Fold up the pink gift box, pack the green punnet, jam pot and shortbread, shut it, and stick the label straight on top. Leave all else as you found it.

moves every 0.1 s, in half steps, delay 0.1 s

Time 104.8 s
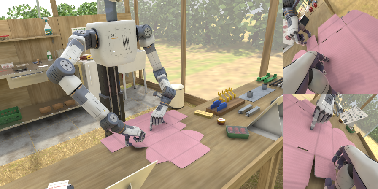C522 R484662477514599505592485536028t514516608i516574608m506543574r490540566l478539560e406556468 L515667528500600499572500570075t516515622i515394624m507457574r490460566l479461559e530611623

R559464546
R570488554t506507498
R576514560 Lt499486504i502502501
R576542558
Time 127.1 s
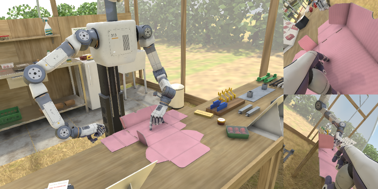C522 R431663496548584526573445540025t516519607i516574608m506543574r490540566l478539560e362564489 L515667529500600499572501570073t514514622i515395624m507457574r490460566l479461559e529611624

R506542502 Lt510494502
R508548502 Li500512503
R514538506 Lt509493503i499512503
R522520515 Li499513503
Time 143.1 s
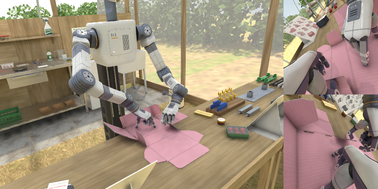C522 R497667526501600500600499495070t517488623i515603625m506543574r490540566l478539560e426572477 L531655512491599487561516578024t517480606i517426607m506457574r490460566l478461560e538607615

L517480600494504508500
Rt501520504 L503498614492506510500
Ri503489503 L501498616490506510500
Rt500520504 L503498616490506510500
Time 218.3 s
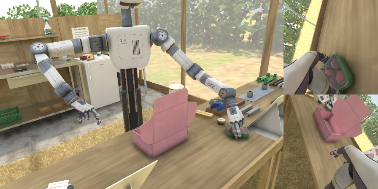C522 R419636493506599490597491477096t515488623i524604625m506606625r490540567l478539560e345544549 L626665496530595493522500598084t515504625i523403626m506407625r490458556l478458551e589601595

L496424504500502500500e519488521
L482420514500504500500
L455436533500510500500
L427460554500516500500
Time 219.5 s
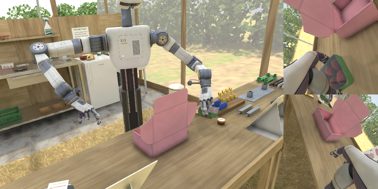C522 R419636493506599490597491477096t515488623i524604625m506606625r490540567l478539560e345544549 L589641521527595485548500588084t515504625i523403626m506407625r490458556l478458551e595595630

L384502517500520500500
L388500511500520500500
L394498493500520502500
L403498471500520502500e468544445
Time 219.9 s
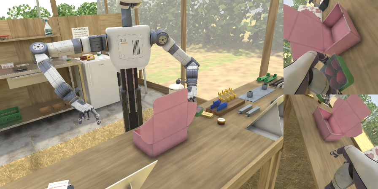C522 R419636493506599490597491477096t515488623i524604625m506606625r490540567l478539560e345544549 L566641525525595481559500580084t515504625i523403626m506407625r490458556l478458551e590599631

L410500444500520500500e462550419
L416500424502520500500e459546401
L420500416500520500500
L420500414500520502500
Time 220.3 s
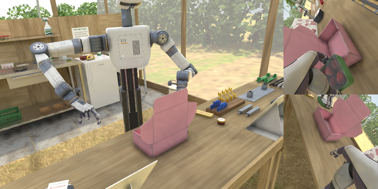C522 R419636493506599490597491477096t515488623i524604625m506606625r490540567l478539560e345544549 L547641515523595479570500572084t515504625i523403626m506407625r490458556l478458551e583608616

L420500416500520502500
L426498422500518500500
L453498451500512500500
L481498481
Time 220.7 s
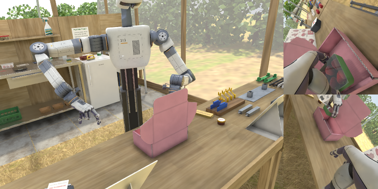C522 R419636493506599490597491477096t515488623i524604625m506606625r490540567l478539560e345544549 L531641498519595476579499561084t515504625i523403626m506407625r490458556l478458551e574612595

hold
hold
L500498502498500500500
L500500500
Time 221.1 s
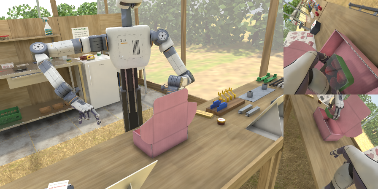C522 R420636493506599490597491477096t515488623i524604625m506606625r490540567l478539560e345544549 L529640495518595476580500559084t515504625i523403626m506407625r490458556l478458551e573612592

hold
hold
hold
hold
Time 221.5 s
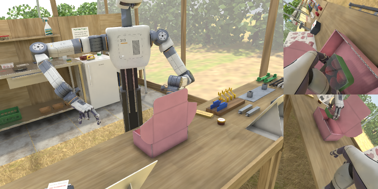C522 R419636493506599490597491477096t515488623i524604625m506606625r490540567l478539560e345544549 L529641495519595475580500559084t515504625i523403626m506407625r490458556l478458551e573612592

hold
hold
Lt498494501
hold
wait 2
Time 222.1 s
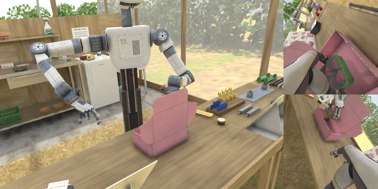C522 R419636493506599490597491477096t515488623i524604625m506606625r490540567l478539560e345544549 L529641495519595475580500559084t515504625i523403626m506406625r490458556l478458551e573612592

hold
hold
hold
hold
hold
Lt500495501m500507500
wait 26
L500526500
L500552500
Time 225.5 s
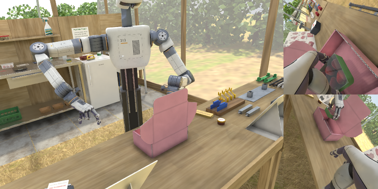C522 R419636493506599490597491477096t515488623i524604625m506606625r490540567l478539560e345544549 L529641495519595475580500559084t515504625i523403626m506406626r490458556l478458551e573612592

L500570500
L502566500
L502564500
L502558500e484510510
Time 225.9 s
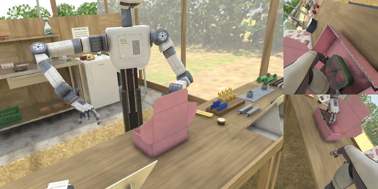C522 R419636493506599490597491477096t515488623i524604625m506606625r490540567l478539560e345544549 L529654495519595475580500559084t515504625i523403626m506406626r490458556l478458551e571614594

L500550500e486510508
L500540502e490508506
L500522500500502500500e496504502
Le498500500
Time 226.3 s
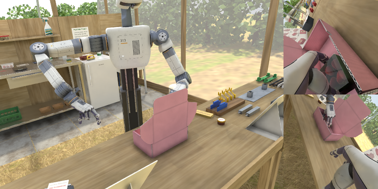C522 R419636493506599490597491477096t515488623i524604625m506606625r490540567l478539560e345544549 L529664495519595475580500559084t515504625i523403626m506406626r490458556l478458551e569616596

L500500500500500500500
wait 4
Lt500497500m500504500
Lt500501500m500501500
Lt500502500i500498500m500498500
Lt500504500i500496500m500496500
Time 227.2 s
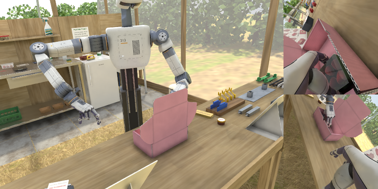C522 R419636493506599490597491477096t515488623i524604625m506606625r490540567l478539560e345544549 L529664495518595475581500559085t515505625i523403626m506406626r490458556l478458551e568616596

Li500498500
hold
hold
L500502500
Li500502500
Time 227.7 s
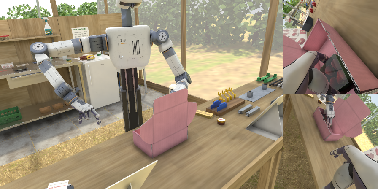C522 R419636493506599490597491477096t515488623i524604625m506606625r490540567l478539560e345544549 L529664495518595475581500559093t515509624i523399626m506403626r490458556l478458551e568616596

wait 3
Li500499500
hold
Lt501500500
L500494500i501504500m501504500r500502510l501503509
L500480500
L500460498t500499500
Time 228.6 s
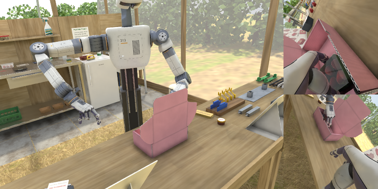C522 R419636493506599490597491477096t515488623i524604625m506606625r490540567l478539560e345544549 L529663495518595475581500559090t515508624i524403626m506404626r490460562l479461556e568616596

L500436498m500500499
L500418500t500494501m500502500r500500499l500499499
L500410502t500489502i499503500m500504500r500500497l500500497
L494420510t500497500i500501500m499500500r500500501l500499500
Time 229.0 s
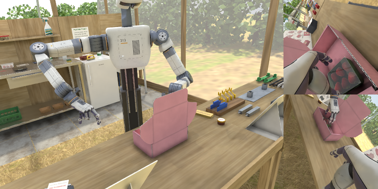C522 R419636493506599490597491477096t515488623i524604625m506606625r490540567l478539560e345544549 L529650495518595475581500559084t515504625i524404626m507407625r490460565l479461559e571614595

L479442531t500498499i500501500m500499500r500500502l500500501
L471466541t500501500m500499500r500500501
L479486529t500500499m500499500r500500501
Lt500498500m500501500r500500499
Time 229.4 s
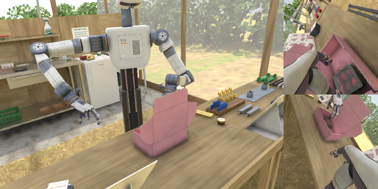C522 R419636493506599490597491477096t515488623i524604625m506606625r490540567l478539560e345544549 L525639501518595475581500559080t515501625i524406626m506407625r490460566l478461559e573613595

Lt500493500i500502500m500503500r500500498l501500498
Lt499500500i500500499m500499500r499500500l501500500
L500500500t500502500r500500501l500500501
Li500499500m500498500
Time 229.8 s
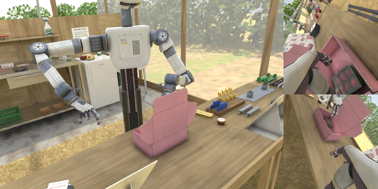C522 R419636493506599490597491477096t515488623i524604625m506606625r490540567l478539560e345544549 L525639501518595475581500559076t515498625i524407625m506407625r490460565l479461559e573613595

hold
hold
B501499501
B503495508
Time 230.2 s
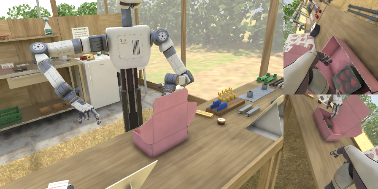C522 R419636493506599490597491477096t515488623i524604625m506606625r490540567l478539560e345544549 L525639501518595475581500559079t515500625i524406626m506406625r490460566l478461560e573613595

B505488521
B509478537
B513469551
B515462562
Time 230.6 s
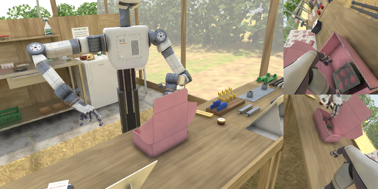C522 R424635486507599490599491485096t515488623i524604625m506606625r490540567l478539560e345544539 L528639502520595476576500565079t515500625i524406626m506406625r490460566l478461560e570613598

B515458569
B513456571
B510457568
B507461561
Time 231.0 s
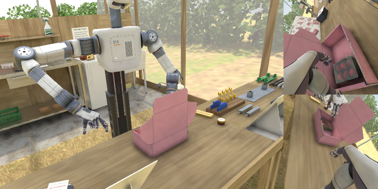C522 R435636467509599492599491505096t515488623i524604625m506606625r490540567l478539560e348544505 L534639504524595481561500579079t515500625i524406626m506406625r490460566l478461560e556613607

B504467552
B501476538
B500487521
hold
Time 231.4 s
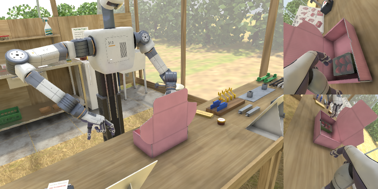C522 R443636459510599494598491519096t515488623i524604625m506606625r490540567l478539560e352544481 L536639509527595485550500587079t515500625i524406626m506406625r490460566l478461560e542613615

hold
hold
hold
hold
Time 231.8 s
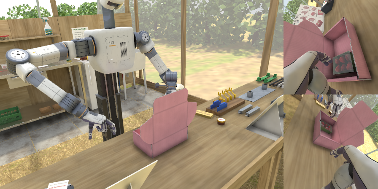C522 R444636459510599493598492519096t515488623i524604625m506606625r490540567l478539560e353544480 L537639510527595485549500587079t515500625i524406626m506406625r490460566l478461560e541613615

hold
hold
hold
hold
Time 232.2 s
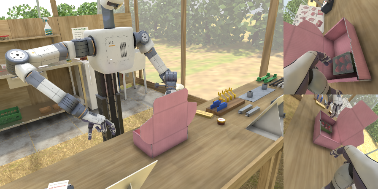C522 R443636459510599493598491519096t515488623i524604625m506606625r490540567l478539560e353544480 L536639509527595485549500587079t515500625i524406626m506406625r490460566l478461560e541613615

hold
L536500517500486504500
L573500536502470510500
L597500547502462512500
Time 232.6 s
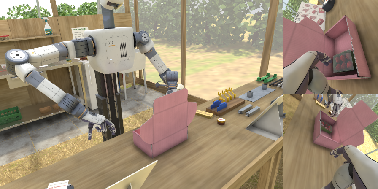C522 R443636459510599493598491519096t515488623i524604625m506606625r490540567l478539560e353544480 L541639511526596487544501590079t515500625i524406626m506406625r490460566l478461560e542613616

L595500547502462512500
L595498545502462512500
L595498543502462510500e505490532
L595500539502462510500
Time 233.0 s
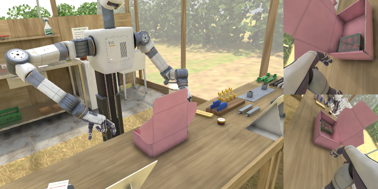C522 R443636459510599493598491519096t515488623i524604625m506606625r490540567l478539560e353544479 L560639522520598494519502598079t515500625i524406626m506406625r490460566l478461560e544610625

L595504533502462512500
L601512519502462512500
L604518505502462510500
L604520497502462510500
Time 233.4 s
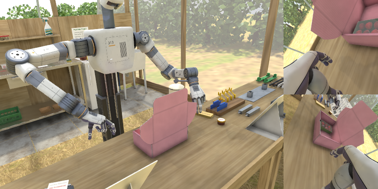C522 R443636459510599493598491519096t515488623i524604625m506606625r490540567l478539560e353544479 L579640528512599500492501600079t515500625i524406626m506406625r490460566l478461560e546608628

L602520497502462510500
L604522497502460510500
L602522497500462510500
L602520497500462510500
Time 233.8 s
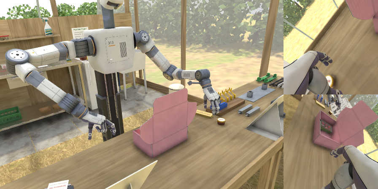C522 R443636459510599493598491519096t515488623i524604625m506606625r490540567l478539560e353544479 L600645527504600504465498594079t515500625i524406626m506406625r490460566l478461560e549607620

L598518499502464510500
L564512498502476506500
hold
L502500500
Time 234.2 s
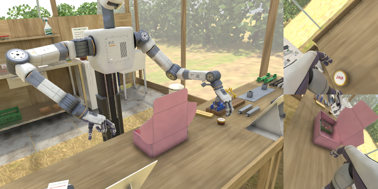C522 R443636459510599493598491519096t515488623i524604625m506606625r490540567l478539560e353544479 L616648527496600505447494585079t515500625i524406626m506406625r490460566l478461560e554604610

hold
hold
hold
L500502500
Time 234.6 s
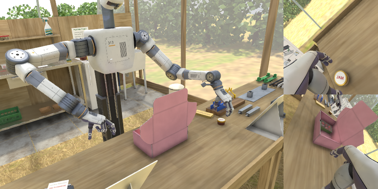C522 R443636459510599493598491519096t515488623i524604625m506606625r490540567l478539560e353544479 L615648527497600505447495585079t515500625i524406626m506406625r490460566l478461560e554604609

L502500500
hold
hold
hold
hold
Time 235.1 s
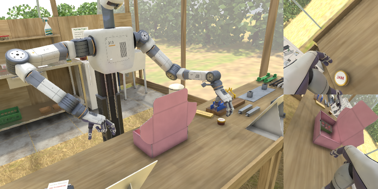C522 R443636459510599493598491519096t515488623i524604625m506606625r490540567l478539560e353544479 L616648527497600505447495585079t515500625i524406626m506406625r490460566l478461560e554604609

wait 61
L500530500
L500558500
L498572500
L500562498
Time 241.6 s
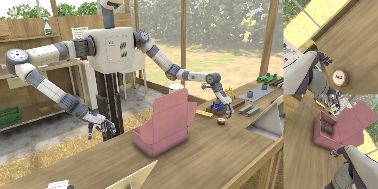C522 R443636459510599493598491519096t515488623i524604625m506606625r490540567l478539560e353544479 L616653527497600505447494585079t515500625i524406626m506406625r490460566l478461560e553604608

L500552500
L500540500
L498522500
hold
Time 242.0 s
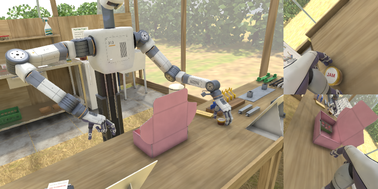C522 R443636459510599493598491519096t515488623i524604625m506606625r490540567l478539560e353544479 L616664527497600505447494585079t515500625i524406626m506406625r490460566l478461560e551606606

L500502500
hold
hold
hold
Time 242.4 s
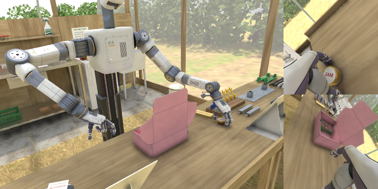C522 R443636459510599493598491519096t515488623i524604625m506606625r490540567l478539560e353544479 L616665527497600505447495585079t515500625i524406626m506406625r490460566l478461560e551606606

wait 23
Lt500496500i500504500m500505500
hold
Li500504500m500505500
Lt500497500i500504500m500505500
Lt500497500i500504500m500505500
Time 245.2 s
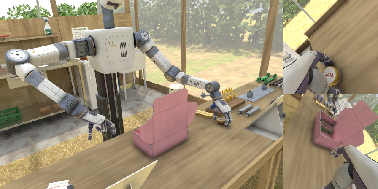C522 R443636459510599493598491519096t515488623i524604625m506606625r490540567l478539560e353544479 L616665527497600505447495585070t515496625i524410626m506412625r490460566l478461560e551606606

Lt500497500i500504500m500505500
Lt500497500i500504500m500505500
Lt500497500i500504500m500505500
Lt500497500i500505500m500505500
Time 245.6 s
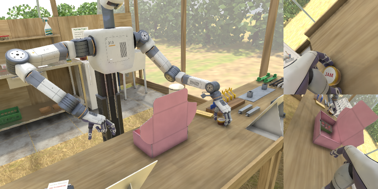C522 R443636459510599493598491519096t515488623i524604625m506606625r490540567l478539560e353544479 L616665527497600505447495585061t515493625i524416626m506418625r490460566l478461560e551606606

Lt500496500i500505500m500505500
Li500505500m500505500
Lt500496500i500505500m500505500
Lt500496500i500505500m500505500
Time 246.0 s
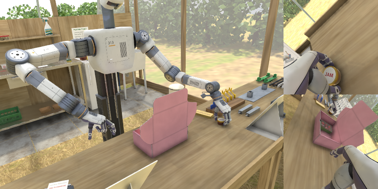C522 R443636459510599493598491519096t515488623i524604625m506606625r490540567l478539560e353544479 L616665527497600505447495585051t515489625i524422626m506424625r490460566l478461560e551606606

Lt500496500i500505500m500505500
Lt500495500i500506500m500505500
Lt499500500i500506500m500500499
Li500506500
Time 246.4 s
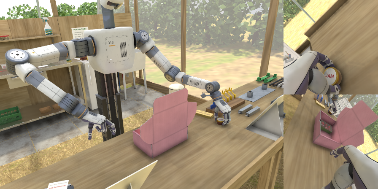C522 R443636459510599493598491519096t515488623i524604625m506606625r490540567l478539560e353544479 L616665527497600505447495585043t516486625i524429626m506428626r490460566l478461560e551606606

Lt500498499i500501499m500502499
Lt501491499i500502499m500505499r500500499l500500499
Lt501487499i499503499m500506499r500500497l501500497
Lt501489499
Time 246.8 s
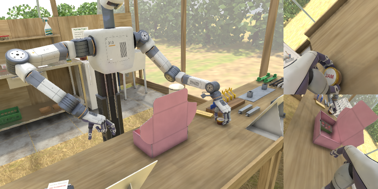C522 R443636459510599493598491519096t515488623i524604625m506606625r490540567l478539560e353544479 L616666527497600505447495585041t515486624i524430625m506429625r490460566l478461559e551606606

Li499504499r500500497l501499497
Lt501491499i500505499r500500497l501500497
Lr500500497l500500498
Lt500491499r500500497l500500498
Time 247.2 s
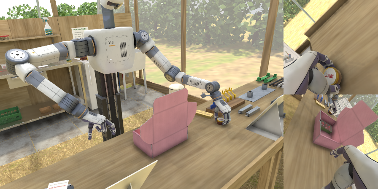C522 R443636459510599493598491519096t515488623i524604625m506606625r490540567l478539560e353544479 L616665527497600505447495585040t516485624i524430625m506429625r490460562l479460555e551606606

hold
Lr500499497l500499498
hold
hold
Lr500499498l500499498
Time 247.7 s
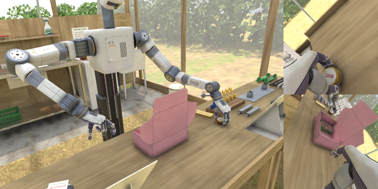C522 R443636459510599493598491519096t515488623i524604625m506606625r490540567l478539560e353544479 L616665527497600505447495585040t516485624i524430625m506429625r490459558l479459553e551606606

L500484500
L500460500
L496434500r499498499
L486422500
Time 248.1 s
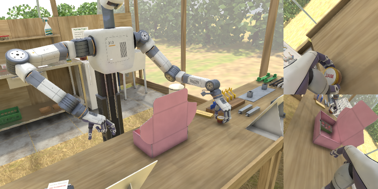C522 R443636459510599493598491519096t515488623i524604625m506606625r490540567l478539560e353544479 L616661527497600505447495585040t516485624i524430625m506429625r490458556l478459551e551606607

L460430497
L422454492
L392474489
L382482489
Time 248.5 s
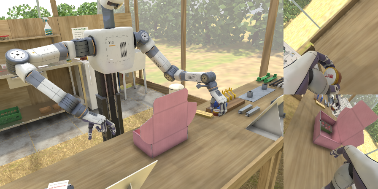C522 R443636459510599493598491519096t515488623i524604625m506606625r490540567l478539560e353544479 L605649526498600505447495585040t516485624i524430625m506429625r490457556l478459551e550607612

L384480491e453532519
L382482489
L382482489
L384482489
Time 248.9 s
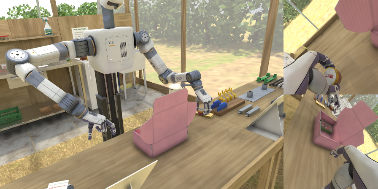C522 R443636459510599493598491519096t515488623i524604625m506606625r490540567l478539560e353544479 L581645524498600504447495585040t516485624i524430625m506429625r490457556l478459551e541613617

L386480489
L384480489
L387486477
L395494457
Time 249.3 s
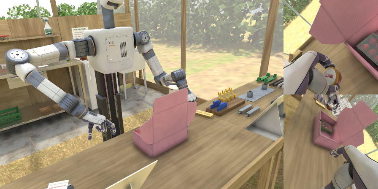C522 R443636459510599493598491519096t515488623i524604625m506606625r490540567l478539560e353544479 L558641522498600504447495585040t516485624i524430625m506429625r490457556l478459551e531618617

L400498437
L404500429e472508435
L404502429e502496440
L406500431500502500500e524484437
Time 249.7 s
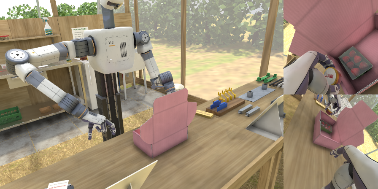C522 R443636459510599493598491519096t515488623i524604625m506606625r490540567l478539560e353544479 L537641509498600505447495585040t516485624i524430625m506429625r490457556l478459551e523621606

L406500435t501491499m500507498e530478433
L404500433e524474425
L404502433e504476418
L404500431e472484419
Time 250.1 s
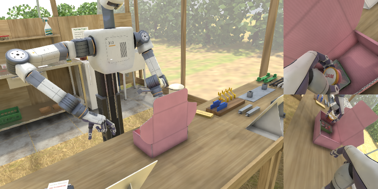C522 R443636459510599493598491519096t515488623i524604625m506606625r490540567l478539560e353544479 L518641495498600505448495585040t516485624i524430625m507429625r490457556l478459551e528617593

L402500431e446490423
L402500431e438486424
L424500446e458482439
L461500473e485488468
